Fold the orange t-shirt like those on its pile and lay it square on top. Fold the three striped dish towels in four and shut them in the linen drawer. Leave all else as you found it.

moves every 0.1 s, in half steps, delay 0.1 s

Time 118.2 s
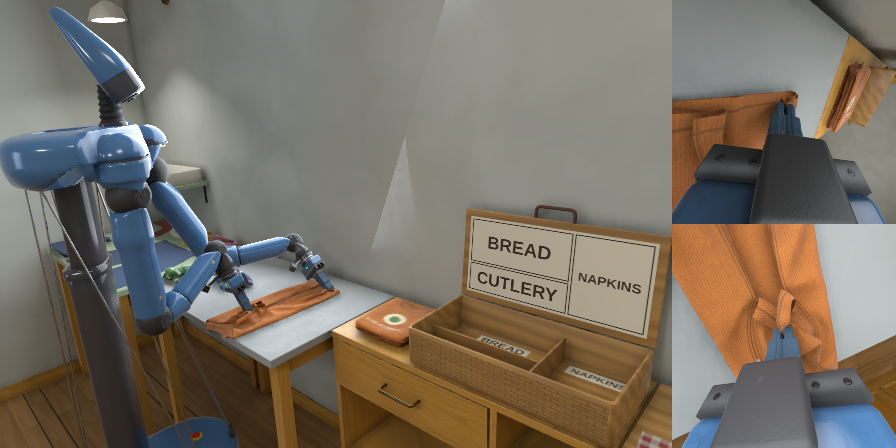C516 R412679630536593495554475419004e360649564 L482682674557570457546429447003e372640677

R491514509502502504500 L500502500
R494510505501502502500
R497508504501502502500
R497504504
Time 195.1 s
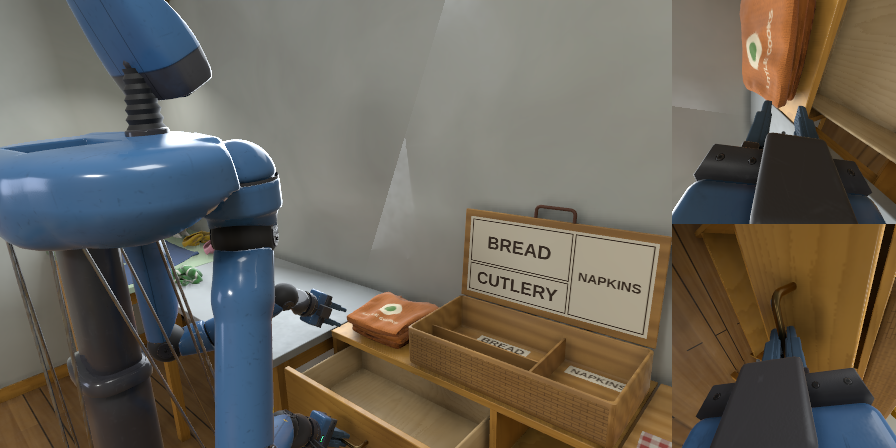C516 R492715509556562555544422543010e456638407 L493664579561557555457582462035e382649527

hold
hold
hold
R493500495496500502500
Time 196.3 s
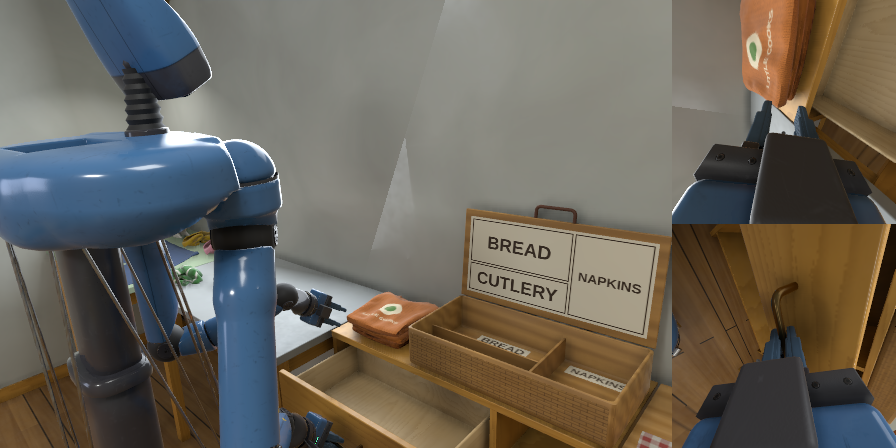C516 R488715505553567552548426547010e459636405 L493664579561557555457582462035e382649527

R495500494496500502500
R490500489496500504500
R487500487494500505500
R488500488
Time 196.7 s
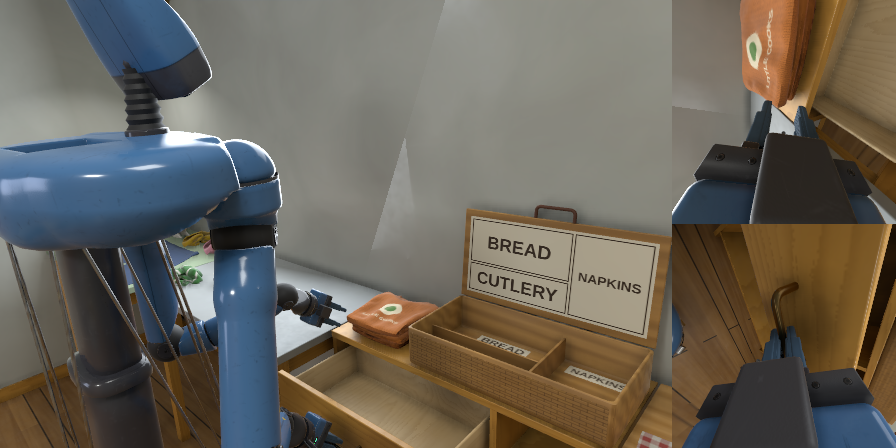C516 R486715504551569551549428549010e460636404 L493664579561557555457582462035e382649527

R492500493496500502500
R496500496
hold
hold
R499500498498500501520
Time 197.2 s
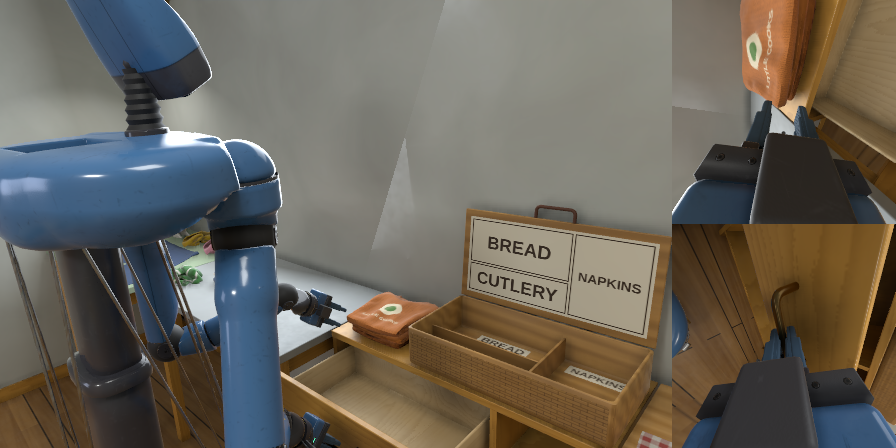C516 R486715503551570550550429549010e462636404 L493664579561557555457582462035e382649527

hold
hold
hold
hold
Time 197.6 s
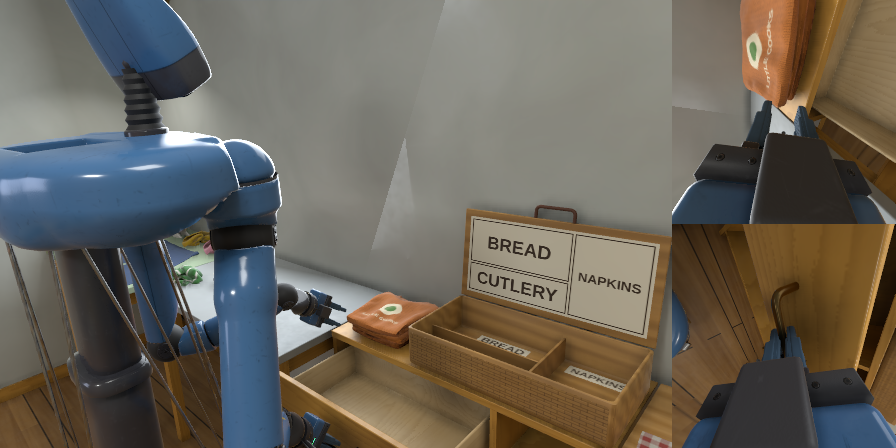C516 R486715503551570550550429549010e461636404 L493664579561557555457582462035e382649527

hold
hold
hold
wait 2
R497498499
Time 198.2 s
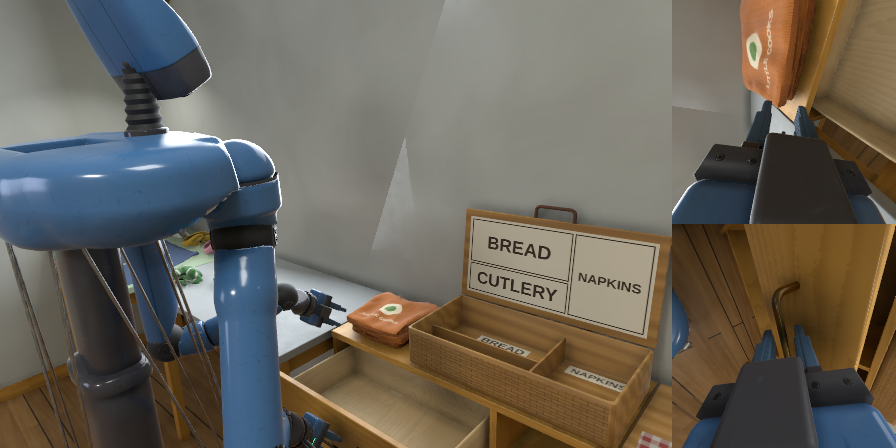C516 R486715503551571549550429550030e461636403 L493664579561557555457582462035e382649527

R491486491
R483476484
R481474480
R482476482
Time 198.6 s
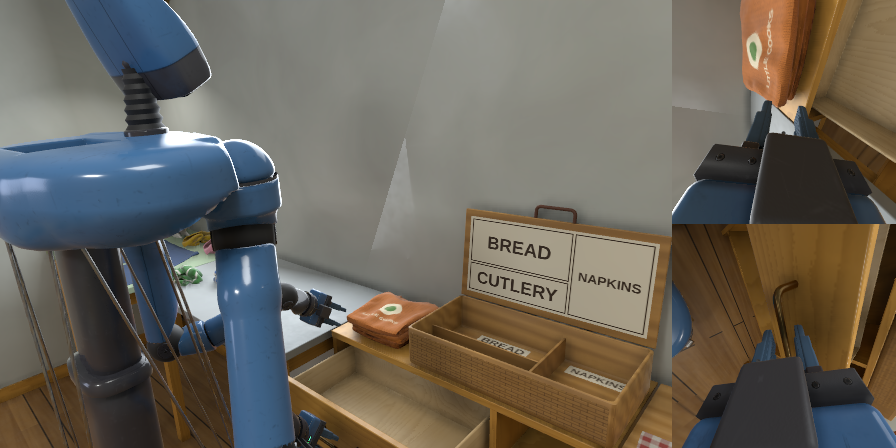C516 R483711500550571550550429550030e466634402 L493664579561557555457582462035e382649527

R490484489
R496494497
hold
hold
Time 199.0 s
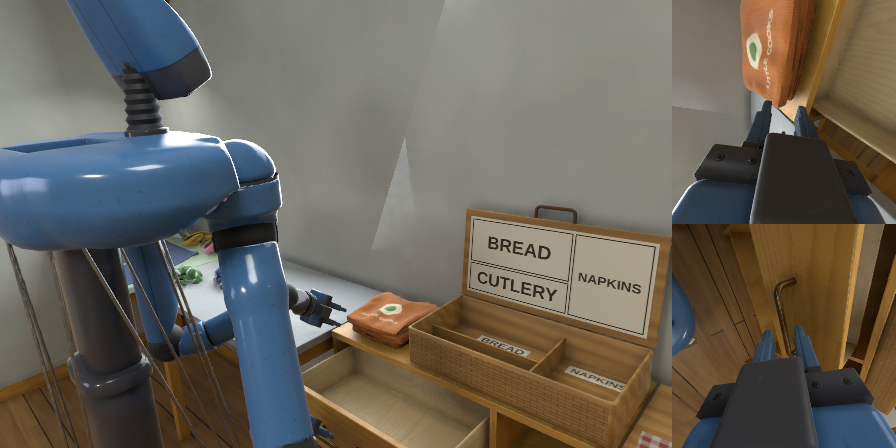C516 R481709498550571550550429550030e474632401 L493664579561557555457582462035e382649527

hold
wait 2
R498502501
hold
R500500500
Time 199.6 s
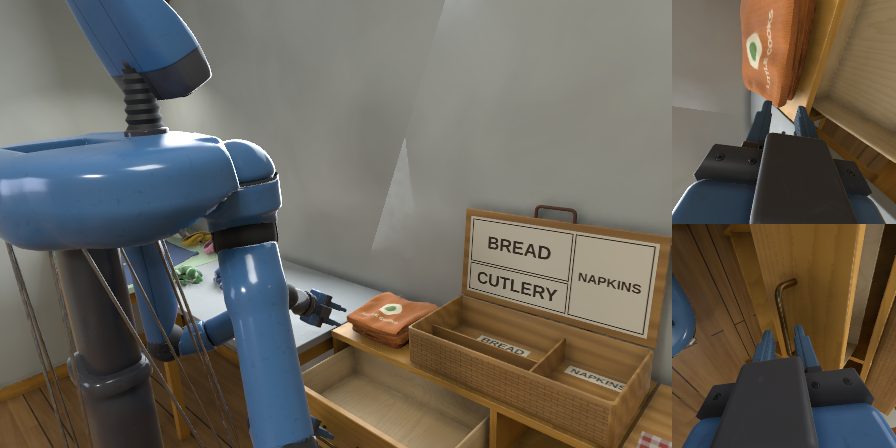C516 R481709498551571550550429550030e474632401 L493664579561557555457582462035e382649527

hold
hold
R500496500 L500496500
R500484500e500484500 L500484500e500484500
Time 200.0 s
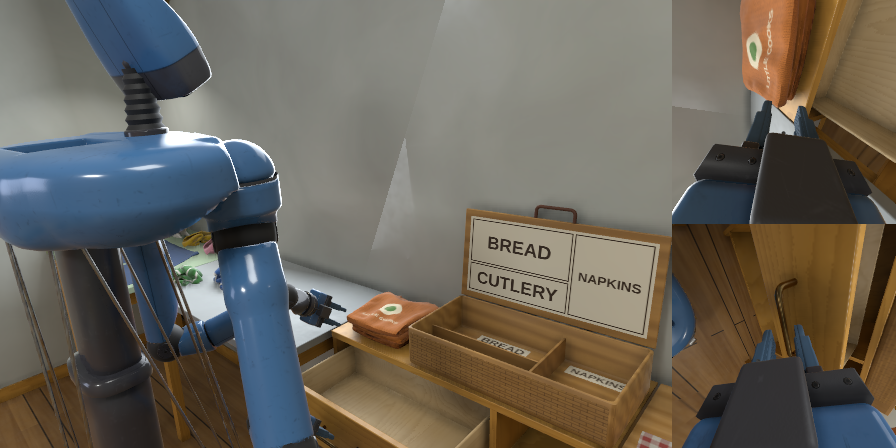C516 R481709498551571550550429550030e474632401 L493664579561557555457582462035e382649527

R500470500e500468500 L500470500e498468501
R500456500e501458497 L500458500e500460500
R500448500e502456495 L497448499e503460501
R500452500e501458497 L500452500e500460500
